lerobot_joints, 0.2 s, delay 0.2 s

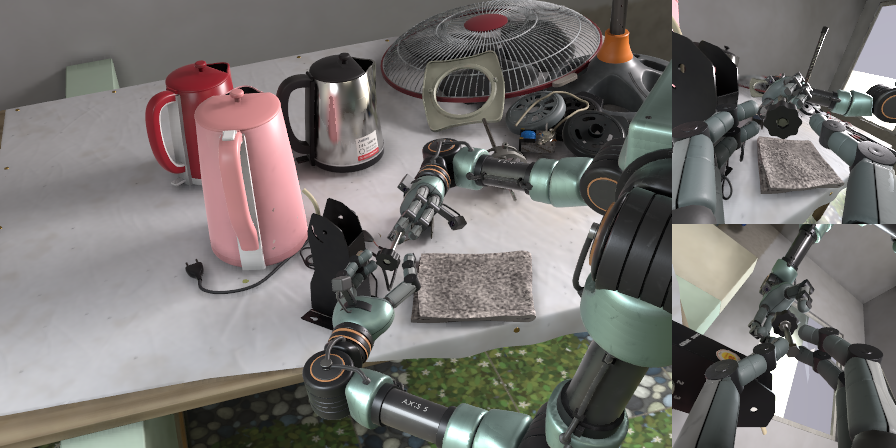R joints 27 7 57 -83 103 47, 512 -67 165, -17 98 5, -59 -14 80, 6, tips 0 -4 143, 12 22 147, -12 17 146. L joints 7 -1 82 -84 80 -167, 497 3 167, 17 -98 11, -96 -14 25, 50, tips 0 34 146, 12 -33 146, -12 -33 146. Torso joints 641. Camera -48 902 1004, 47 -66 -58, -85 -52 -9
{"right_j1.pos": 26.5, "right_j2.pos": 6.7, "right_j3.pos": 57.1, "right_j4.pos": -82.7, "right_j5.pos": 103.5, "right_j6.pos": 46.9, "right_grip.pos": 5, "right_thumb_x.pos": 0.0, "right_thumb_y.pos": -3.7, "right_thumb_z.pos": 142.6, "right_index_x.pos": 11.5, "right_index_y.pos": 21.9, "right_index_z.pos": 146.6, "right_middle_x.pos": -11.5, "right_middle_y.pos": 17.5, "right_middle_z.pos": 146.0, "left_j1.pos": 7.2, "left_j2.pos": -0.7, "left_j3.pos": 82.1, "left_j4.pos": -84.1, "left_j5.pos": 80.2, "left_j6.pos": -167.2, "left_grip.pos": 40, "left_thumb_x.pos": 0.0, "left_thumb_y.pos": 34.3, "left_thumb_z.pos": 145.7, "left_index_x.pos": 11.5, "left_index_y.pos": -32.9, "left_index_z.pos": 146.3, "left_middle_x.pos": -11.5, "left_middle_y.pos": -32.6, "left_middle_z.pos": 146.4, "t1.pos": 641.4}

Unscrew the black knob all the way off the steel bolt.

{"right_j1.pos": 26.5, "right_j2.pos": 6.7, "right_j3.pos": 57.1, "right_j4.pos": -82.6, "right_j5.pos": 103.5, "right_j6.pos": 46.9, "right_grip.pos": 0, "right_thumb_x.pos": 0.0, "right_thumb_y.pos": 11.4, "right_thumb_z.pos": 134.0, "right_index_x.pos": 11.5, "right_index_y.pos": 22.3, "right_index_z.pos": 146.7, "right_middle_x.pos": -11.5, "right_middle_y.pos": -7.1, "right_middle_z.pos": 134.5, "left_j1.pos": 7.2, "left_j2.pos": -0.7, "left_j3.pos": 82.1, "left_j4.pos": -84.1, "left_j5.pos": 80.2, "left_j6.pos": -167.1, "left_grip.pos": 11, "left_thumb_x.pos": 0.0, "left_thumb_y.pos": 19.1, "left_thumb_z.pos": 145.8, "left_index_x.pos": 11.5, "left_index_y.pos": -17.6, "left_index_z.pos": 146.4, "left_middle_x.pos": -11.5, "left_middle_y.pos": -18.2, "left_middle_z.pos": 146.5, "t1.pos": 641.4}
